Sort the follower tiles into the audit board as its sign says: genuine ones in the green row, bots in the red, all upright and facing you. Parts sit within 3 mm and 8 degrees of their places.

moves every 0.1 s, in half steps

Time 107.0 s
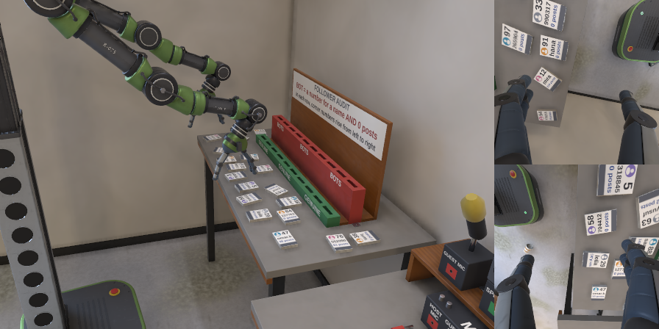C525 R492673592500600500591500542126t500425646i512574647m488574647e434587565 L457662696500600500409500458126t500575645i512426647m488426647e403565671

R496498499t500501500i500499500m500499500 L493494497t500499500i500501500m500501500
R500494504500504496500t500509500i500491500m500491500 L493494508503494499500t500491500i500509500m500509500e494506504
R506492513500512489500t500512500i500488500m500488500 L490492524505486498500t500488500i500512500m500512500e481520505
R511484526503524477500t500511500i500489500m500489500 L486486561513466494500t500489500i500511500m500511500e467536519
R514472540504538467500t500510499i500490499m500490499 L485478604522444489500t500489500i500511500m500511500e462528536
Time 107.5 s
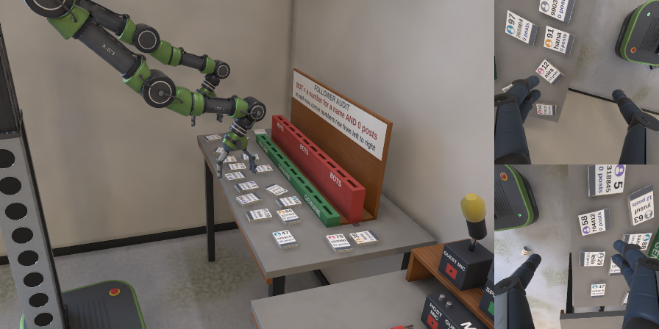C525 R494672594507600500594493535107t500437646i512561647m488561647e432588565 L457661701501600504414503449107t500563646i512438647m488438647e401568672

R511460549507548462500t500511500i500489500m500489500 L477468639529426488500t500489500i500511500m500511500
R503446553510556459500t500511500i500489500m500489500 L468462657531414487500t500489500i500511500m500511500
R490436552513560462500t500512500i500488500m500488500 L455456661529410486500t500489500i500511500m500511500
R479428548518562466500t500502500i500498500m500498500 L444454658527406487500t500500499i500500499m500500499
R463420544523562470500t500511500i500492500m500492500 L431450651525406486500t500493500i500505500m500505500
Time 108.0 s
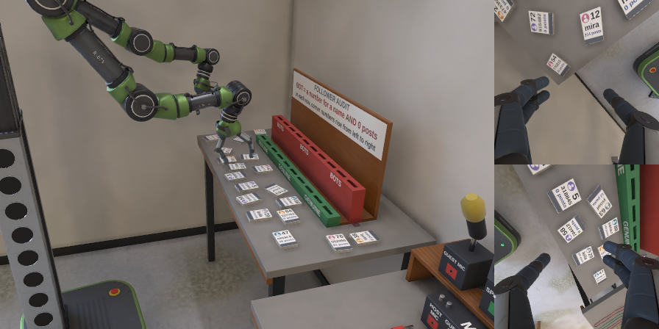C525 R495660605533594499594467496080t500451646i512548647m488548647e419599562 L450654733501597525458523412083t500551646i512451647m488451647e391573683

R448412538527562476500t500501500i500499500m500499500 L421446645522404487500t500497500
R434408532529560481500t500510500i500492500m500492500 L409444636520404488500t500495500i500505500m500505500
R421404525531558487500t500500499i500500499m500500499 L400442628515402489500t500495500i500504500m500504500
R413404519533554494500t500508499i500494499m500494499 L391442618513402488500t500486499i500510500m500510500
R407406513533550498500t500497500i500501500m500501500 L384442607510402487500t500496500i500503500m500503500
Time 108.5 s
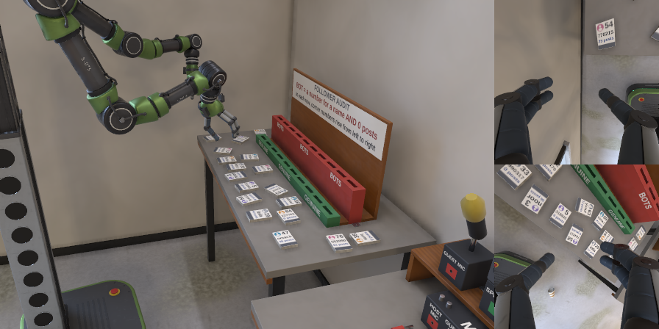C525 R481642611543590502580463452066t500459645i512542646m488542646e403607556 L432643760489594533523534409063t500539645i512459647m488459647e378577692

R402410508533544503500 L379440594508402486500t500503500i500499500m500499500
R399412505532540506500 L376438584504402484500
R399414501531536508500t500498500 L372436572502402484500
R396416495530532510500 L371434560499402480500
R395420493530530512500 L369434549497402480500
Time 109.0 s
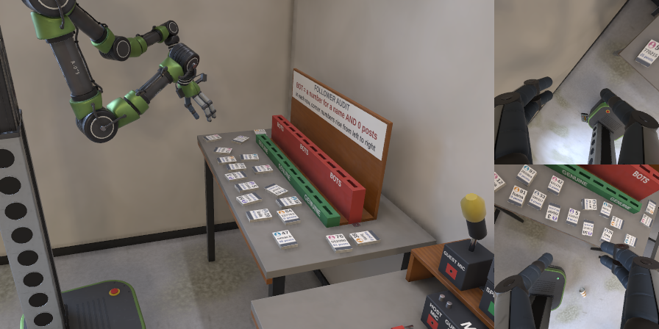C525 R461624612541590510565479427072t500455646i512544647m488544647e390612549 L407631777480595523578530445072t500545646i512456647m488456647e363582698

R394422490529526514500 L369432538494404476500
R393424488528524517500 L370430528491406473500
R394424486528520517500 L374428519490406470500
R403432485524518516500 L380428508488410470500
R416442484520514514500 L390430501488416470500
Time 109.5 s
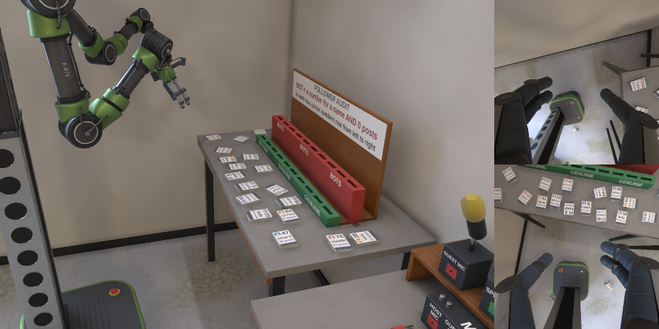C525 R440610611534591521553500415072t500455646i512544647m488544647e380613542 L382618782489599506599510504072t500545646i512456647m488456647e348588699

R437458486515510512500 L412442495489432474500
R459472490510506508500 L440458493493454480500
R479484494 L468474494496474488500
L486486497498488495500
R497498497
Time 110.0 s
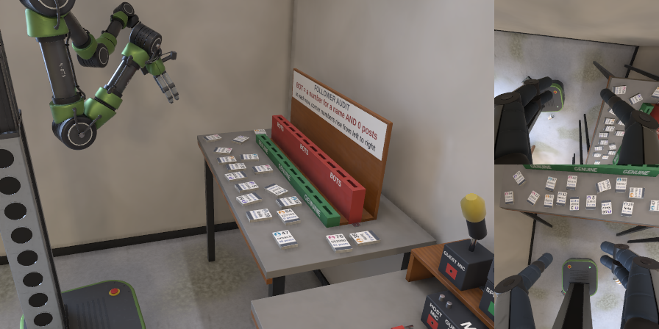C525 R434605610531592525550507414072t500455646i512544647m488544647e377614539 L372611781500600500595500530072t500545646i512456647m488456647e340590698

L497496497
hold
hold
hold
hold
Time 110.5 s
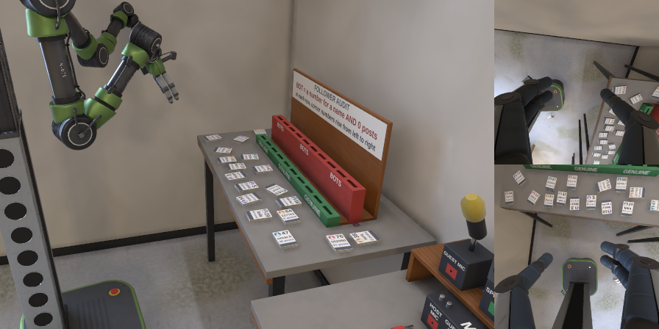C525 R433605610531592525550507414072t500455646i512544647m488544647e377614539 L372611781500600500595500530072t500545646i512456647m488456647e340590698

hold
R498498495 L500496496
R498498493
hold
L498496495
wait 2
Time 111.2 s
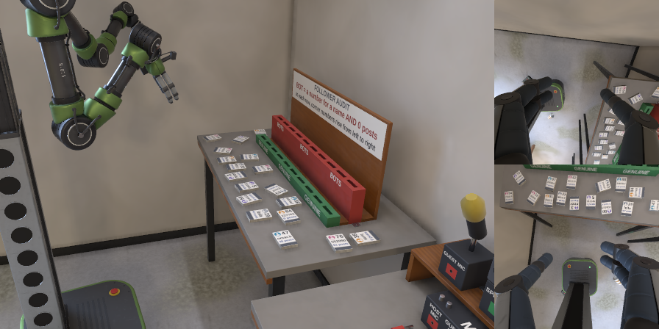C525 R433605609531592525550507414072t500455646i512544647m488544647e376614539 L372611781500600500595500530072t500545646i512456647m488456647e340590698

hold
B502500500
B506498499
B513496498
B520495496
B527493495
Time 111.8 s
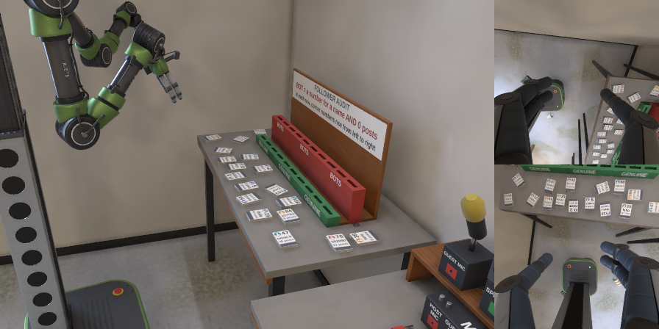C525 R438605609532592525550507414072t500455646i512544647m488544647e381614540 L378610781500600500596500530072t500545646i512456647m488456647e346590699

B532491495
B538490494
B542489493
B546487492
B550486492
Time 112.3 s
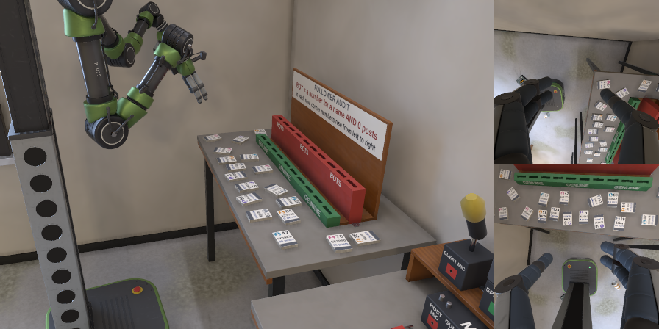C525 R461605610532592524548507412072t500455646i512544647m488544647e402614542 L405611784500600500596500527072t500545646i512456647m488456647e371590702

B554485491
B556485490
B558484490
B559484490
B559484490
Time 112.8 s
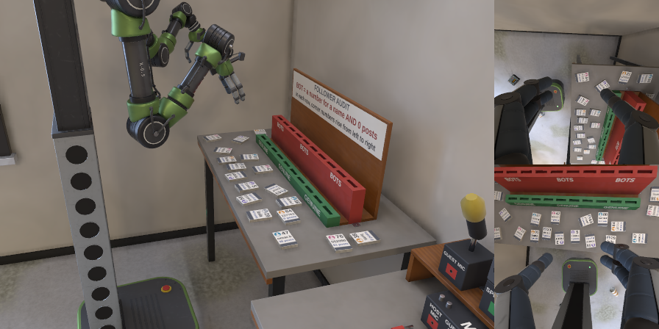C525 R494605611533592523544507411072t500455646i512544647m488544647e432614544 L445611786500600500597500524072t500545646i512456647m488456647e407590706

B558484490
B558484490
B556485490
B553486491
B549486492
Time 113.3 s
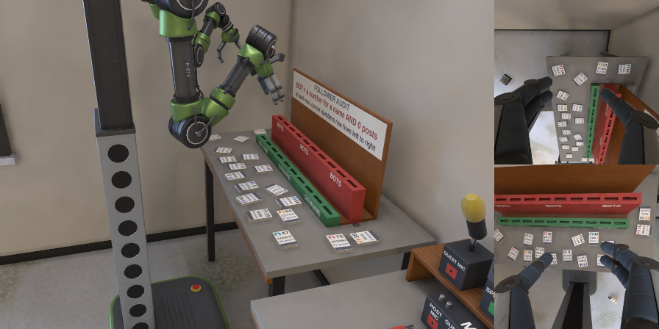C525 R527605610533592522541507409072t500455646i512544647m488544647e463614546 L484611787500600500598500520072t500545646i512456647m488456647e443590708

B545487492
R495498496 B541489493
B536491494
B531492495
B525493496
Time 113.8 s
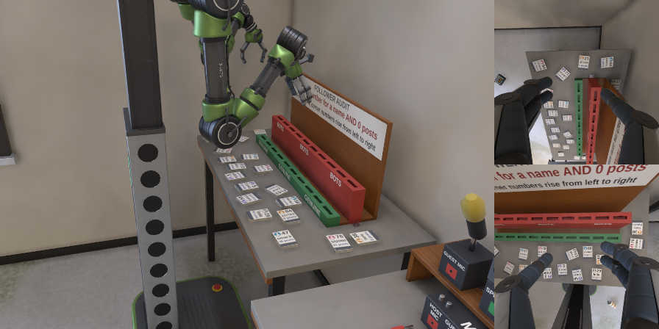C525 R550605608534592521539507408072t500455646i512544647m488544647e483614546 L511611787500600500598500517072t500545646i512456647m488456647e468590709

B518495497
B511497498
B505498499
hold
hold
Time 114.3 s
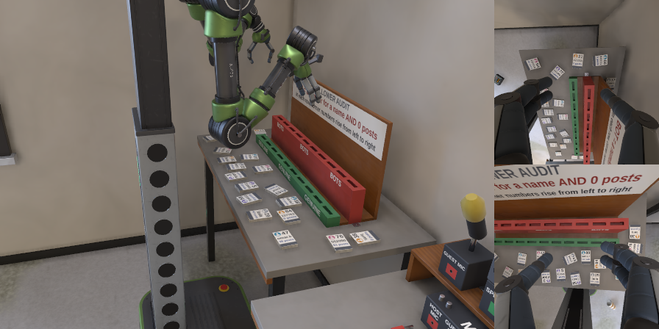C525 R555605608534592521538507408072t500455646i512544647m488544647e489614546 L518611786500600500599500517072t500545646i512456647m488456647e475590709

hold
hold
hold
R501502496 L501500496
R497506495e500506500 L497504497e500506500
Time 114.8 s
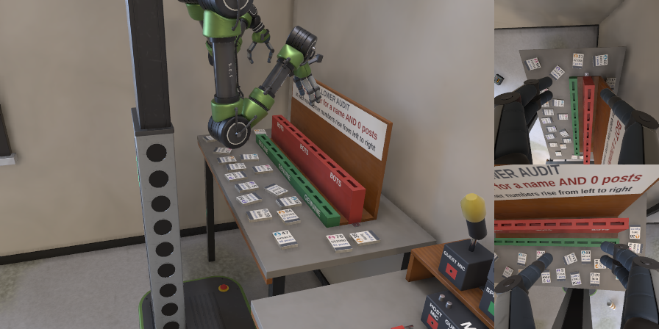C525 R556605608534592521538507408072t500455646i512544647m488544647e489614546 L518611786500600500599500517072t500545646i512456647m488456647e475590709

R495514497e500516500 L495514497e500516500
R495526497e503530503 L495526497e501528502
R499540498e503542503 L499538498e501540502
R500552498e502550500 L500550498e502550500
R500562498e497554497 L500560498e500556498
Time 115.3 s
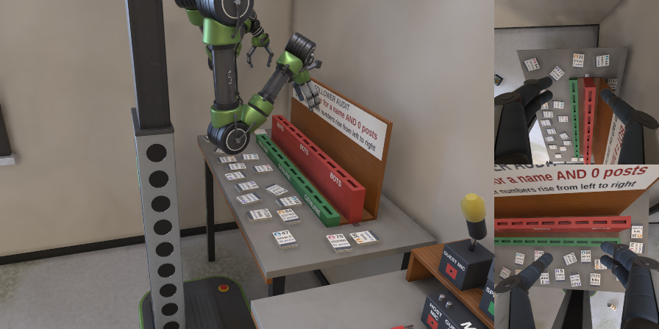C525 R555611608534592521538507408072t500455646i512544647m488544647e489619546 L518617786500600500599500517072t500545646i512456647m488456647e475596709

R499566498e493556496 L499564498e499558498
R499562498e497556497 L497560495e500558498
R497558497e500556500 L497556495e500556500
R497556495e502556500 L499554498e502556500
R499556496e502558500 L499554498e502556500
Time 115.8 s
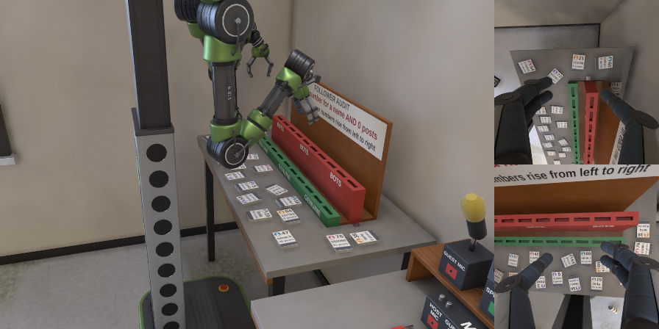C525 R555624608534592521538507408072t500455646i512544647m488544647e488630545 L518629786500600500599500517072t500545646i512456647m488456647e475608708

R499558498e502558500 L499556498e502556500
R499556498e503558503 L499554498e502556500
R499556498e502558500 L499554498e500556500
R499554498e503556503 L499552498e502556500
R499556498e502556500 L499554498e500556500
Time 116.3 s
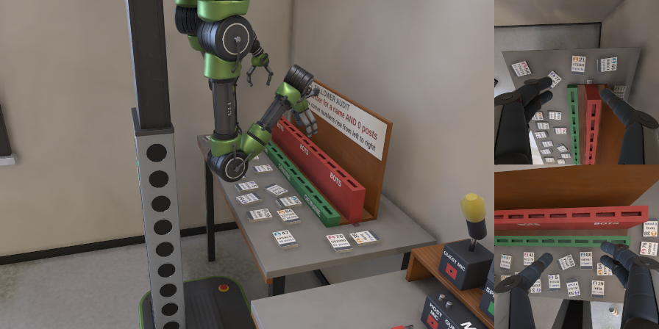C525 R555635608534592521538507408072t500455646i512544647m488544647e488642545 L518641786500600500599500517072t500545646i512456647m488456647e475619708

R499554498e502556500 L499552496e502556500
R499556498e502556500 L499554496e500556500
R499556498e500556500 L499554496e500556500
R499554496e502556500 L499554498e502554500
R499554496e502556500 L499552498e501554502
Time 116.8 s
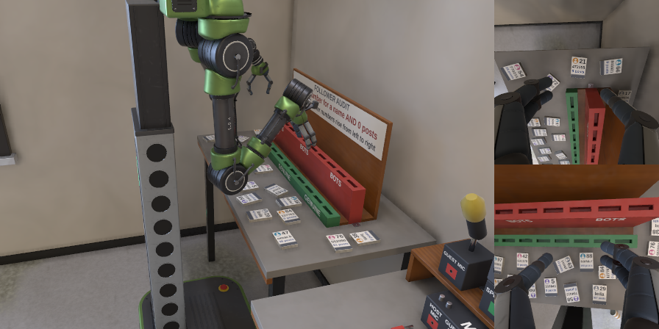C525 R555646608534592521538507408072t500455646i512544647m488544647e488653545 L518652786500600500599500517072t500545646i512456647m488456647e475630708

R499552498e503556503 L499552498e501554502
R499554498e502556500 L499552498e501554502
R499554498e502556500 L499552498e500554500
R499552498e502556500 L499552498e501554502
R499554498e502556500 L499552498e500554500
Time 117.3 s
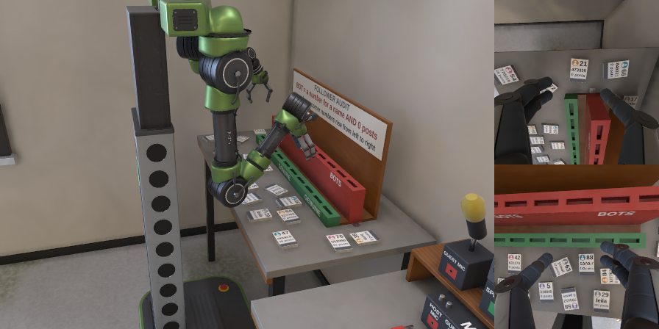C525 R555657608534592521538507408072t500455646i512544647m488544647e488664545 L518663786500600500599500517072t500545646i512456647m488456647e475641708

R499552498e502556500 L499552498e502554500
R499550498e505556503 L499548498e501554502
R499540498e511554507 L499538498e503550505
R499530498e511542507 L499526498e503538505
L499514498
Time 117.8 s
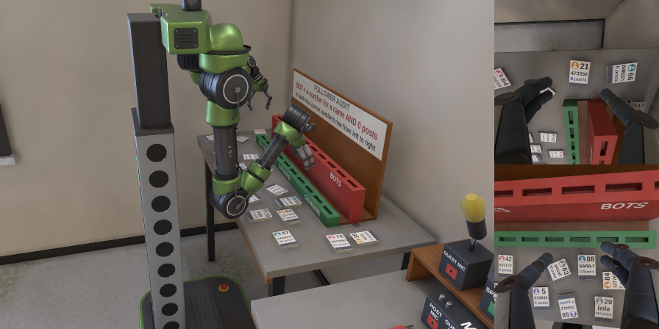C525 R555667608534592521538507408072t500455646i512544647m488544647e489675546 L518672786500600500599500517072t500545646i512456647m488456647e475652709

hold
hold
hold
R498518493496500507500 L500512498
R493538488489502518500 L500530500
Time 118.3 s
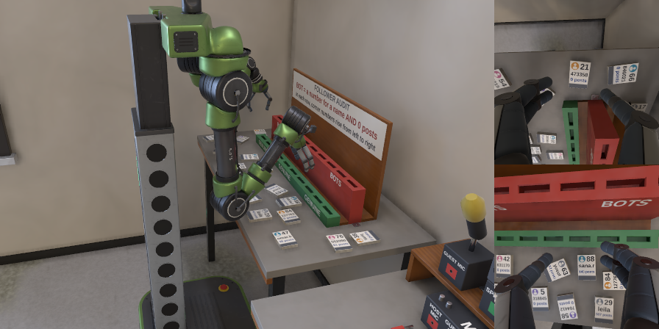C525 R555669607533592520538506408072t500455646i512544647m488544647e489676546 L518674786500600500599500517072t500545646i512456647m488456647e475653709

R483580477479504536500 L503568503
R473616467471506551500 L503600505
R468638463471506552500 L503616503
R467636467475504543500 L501610502
R475604477483502527500 L500582500
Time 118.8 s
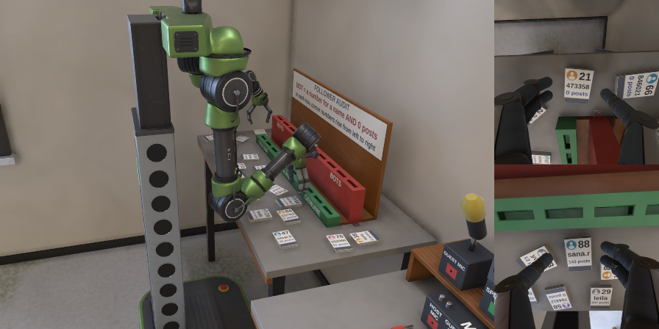C525 R550692602504600502534501406072t500455646i512544647m488544647e488676545 L519693787500600500599501517072t500545646i512456647m488456647e474656705

R485568486 L499554498
R494536492497500505500
L499510498
hold
hold
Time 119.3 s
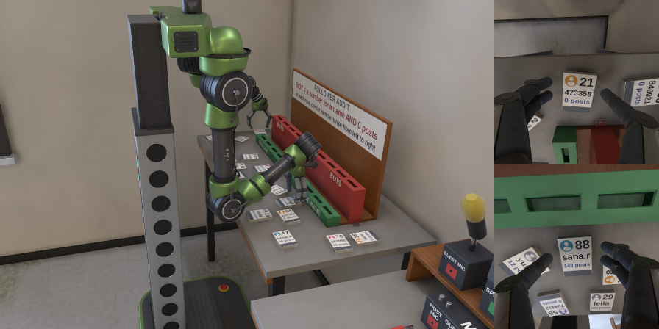C525 R548698600500600500534500406072t500455646i512544647m488544647e486676544 L519698787500600500599500517072t500545646i512456647m488456647e473657704

hold
hold
R499512498 L503512497
R499526498502502499500 L505526495500500498500
R499536498 L505536495
R497538497 L503536497
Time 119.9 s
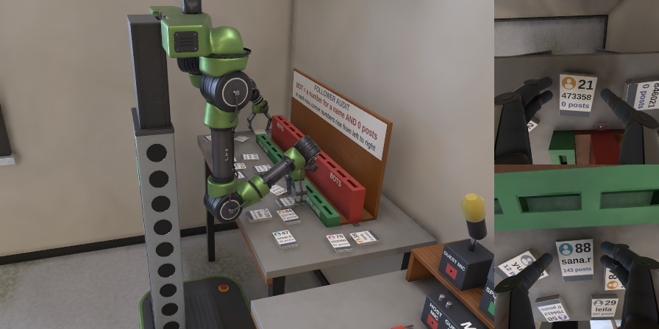C525 R548702601500600500533500406072t500455646i512544647m488544647e484676543 L519702787500600500599500517072t500545646i512456647m488456647e473657703

R499530498 L501530496
R499522498 L499522498
hold
L499508498
R498508500
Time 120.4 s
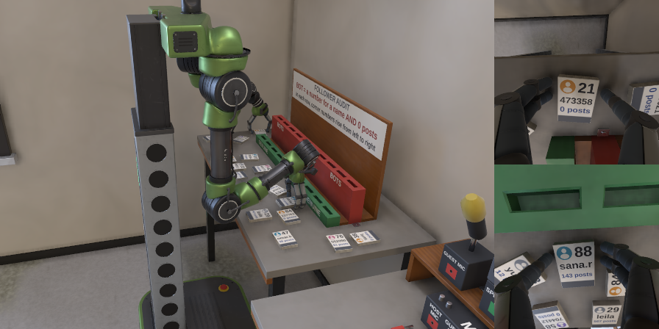C525 R548705600501600500533500406071t500455646i512543646m488543646e483676542 L520705787500600500599500517072t500545646i512456646m488456646e473657703

hold
Ri500501500m500501500
Ri500501500
Rt500504500i500496500m500496500 Lt500496500i500504500m500504500
Rt500507500i500494500m500494500 L499508496t500493500i500506500m500506500
R497508497t500510499i500492500m500492500 Lt500490499i500508500m500508500
Rt500519497i500485499m500485499 Lt500481497i500515499m500515499
Rt500526494i500479497m500479497 Lt500475494i500522497m500522497
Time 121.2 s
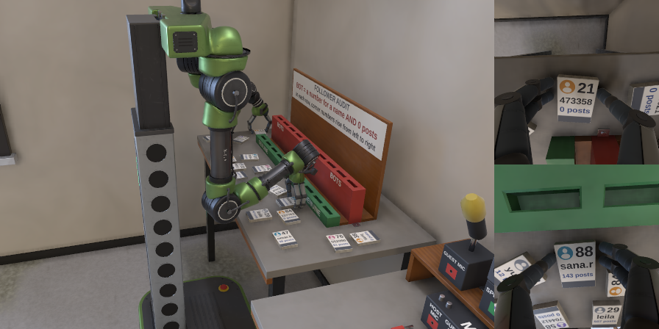C525 R548705600501600500533500406058t500464645i512539646m488539646e483676542 L519705787500600500599500517058t500535645i512460646m488460646e473658703

Rt500523494i500479497m500478497 Lt500478495i500522497m500522497
Rt500514497i500481498m500482498 Lt500486497i500519498m500518498
R498506501501500502500t500511499i500484499m500484499 Lt500489498i500516498m500515498
Ri500485499m500485499 Li500515499m500514499
Rt500511499m500486499 L501506496t500490499i500514499m500513499
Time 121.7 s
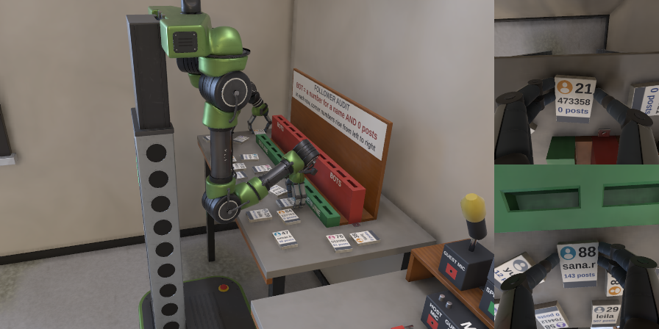C525 R548705600501600499533499406053t500467645i512538646m488537646e483676542 L519705787499600500599501517053t500533644i512462646m488463646e473658703

R498502501t500510498i500486498m500487498 L501502496i500513499
R498490501502500500500t500509498i500487498 L500486498m500512499
R500470500503500497500m500488499 L496464493501502496500t500490498m500511499
R504442493509500480500t500509499i500489499m500490499 L480436470511518490500t500490498i500510499m500509499
R506420485514502458500m500491499 L463414441521536482500t500491498m500508499
R506418477521502441500t500509499i500491499 L464414413533552475500i500509499
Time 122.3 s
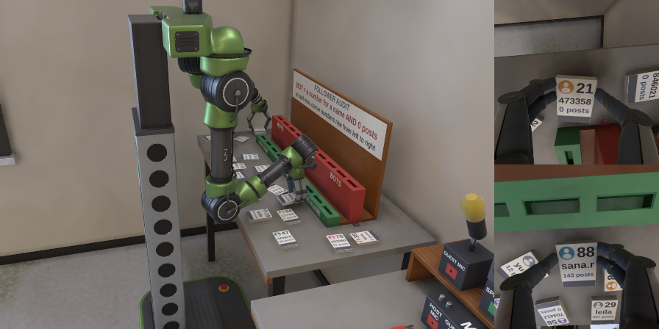C525 R549698600509600503533500405053t500465645i512536646m488535646e481676541 L518698784504600504599496509053t500534645i512464647m488464646e471661699

R506426475523502432500m500492499 L474426397541564469500m500507499
R508438475524502428500i500492499m500493499 L494440389547568466500t500491499i500508499
R512448476524500426500 L510448385550568463500
R512456476525500424500 L523452382553566460500
R514462475525502424500 L530450378556564456500
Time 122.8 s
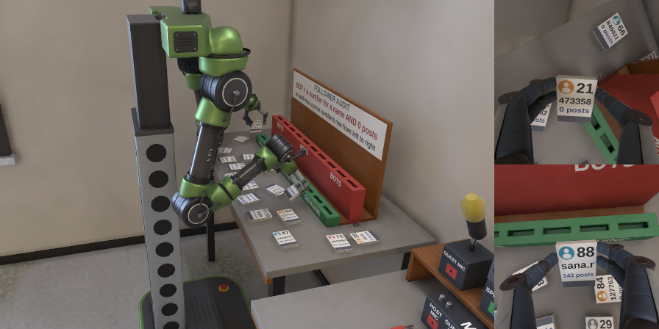C525 R552686596554582518532500405053t500465645i512536646m488535646e459670527 L517685763533590527590478462053t500535645i512464647m488464646e462672678

R514466475525502424500 L537444373559560455500
R516472475524502426500 L540438370560556451500
R518478478524502430500 L545432369560552449500
R520484478520502435500 L549428368559550446500
R521490481519504441500 L553422367559546445500
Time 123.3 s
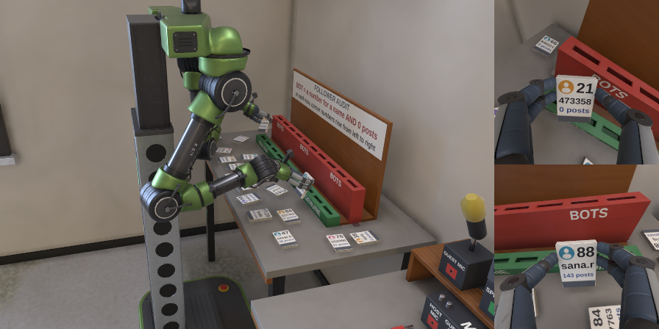C525 R556679593586543529532501405053t500465645i512536646m488535646e440659518 L526672738571559538560478423053t500535645i512464647m488464646e456676653

R523494483515504448500 L561420371559542443500
R524498485514504452500 L573422378558536440500
R530500489513502456500 L586428392556530442500
R536506495512502460500 L596448419545522451500
R544510498511502466500 L597472450532516463500
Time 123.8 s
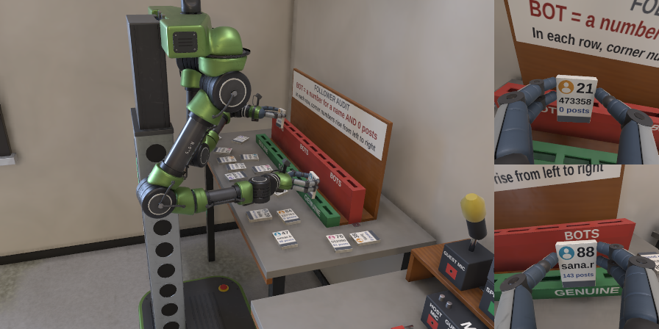C525 R562678591595510530530500405053t500465645i512536646m488535646e437659522 L542657715594512532533495406053t500535645i512464647m488464646e450675638

R539512501508502477500 L578492476520510478500
R528510503 L551504494
L525506500
R506502501 L510504500
hold
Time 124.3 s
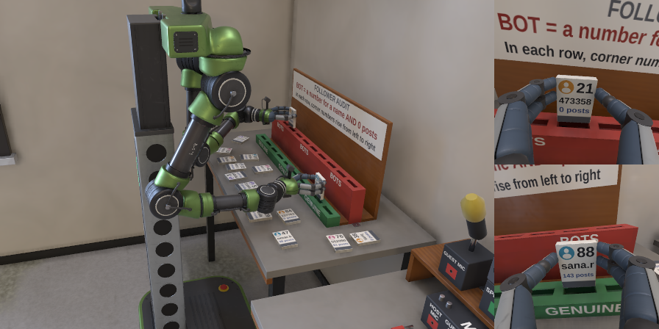C525 R567680591596500529529500404053t500465645i512536646m488535646e441662526 L552656712596500529529500404053t500535645i512464647m488464646e450676642

hold
hold
R498500500
hold
L498500501
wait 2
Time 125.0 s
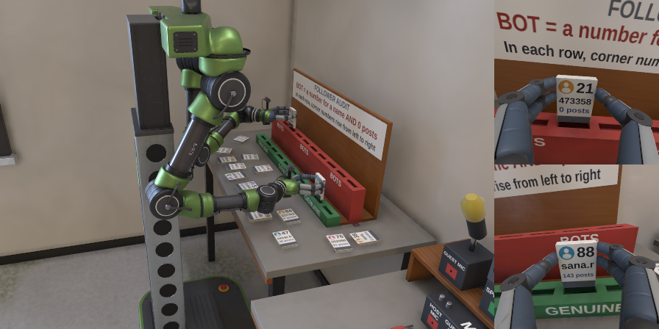C525 R567680591596500529529500404053t500465645i512536646m488535646e441662526 L552656713596500529529500404053t500535645i512464647m488464646e450676642

hold
hold
R498506501497500497500 L500510500
R497512503495502497500 L502522499502500499500
R498518501 L502532499
R498522500 L500534498
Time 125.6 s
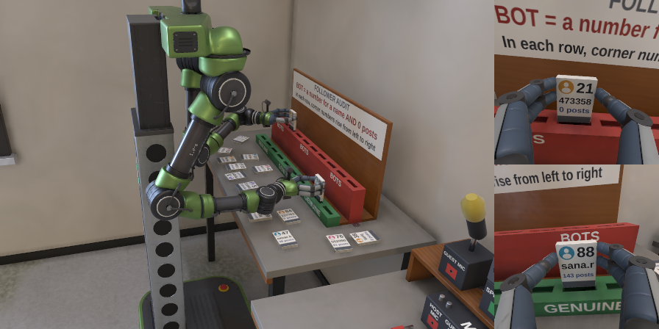C525 R567682591596499529529498404053t500465645i512536646m488535646e442662525 L553660713596500529529500404053t500535645i512464647m488464646e450676642

R498524500498500500500 L500530500502500500500
R498526500 L498526500
R500522500
R500518500
hold
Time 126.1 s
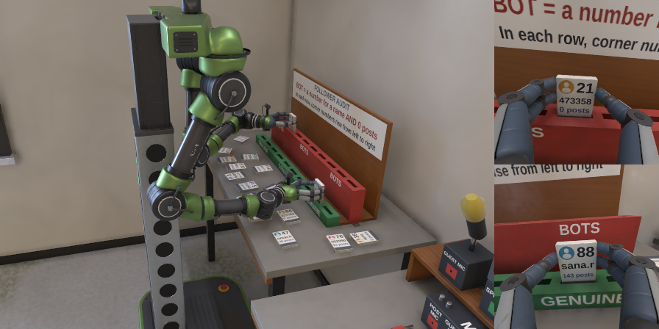C525 R567686591596499529529497404053t500465645i512536646m488535646e443663525 L553663712596499529529501404054t500535645i512464647m488464646e449675641

R498506500 L500502500
hold
hold
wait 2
R500500500
Rt500505500i500496500m500497500 Lt500496500i500504500m500503500
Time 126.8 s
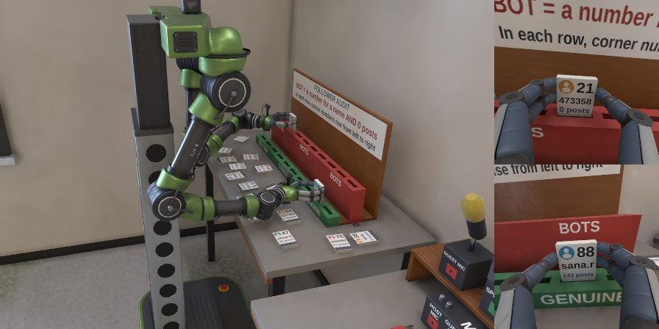C525 R567687591596499529529497404053t500465645i512536646m488535646e443663525 L553663712596499529529501404054t500535645i512464647m488464646e449675641

R500502500t500501500i500499500m500499500 L500504502t500501500i500501500m500501500
Rt500499500i500501500m500502500 Lt500501500i500498500m500498500
R500500500t500497500i500503500m500503500 L500502500t500502500i500497500m500497500
R494498499t500496500i500504500m500504500 L490498498t500503500i500495500m500495500
R483496494t500496500i500504500m500504500 L473494491t500504500
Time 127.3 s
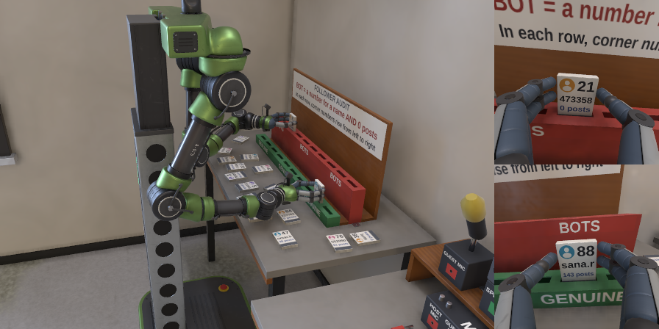C525 R567687591596500529529497404061t500461645i512539647m488539647e443663525 L552664713596500529529501404061t500539646i512461647m488461647e449675641

R476480488504502499500t500496500i500502500 L463464493500494492500i500498500
R481454479511508499500 L465416500500482482500m500499500
R503430472517516498500 L476370506497474468500
R533416465521524497500 L489342501492470459500t500501500
R560414455523530498500 L504330491481472452500
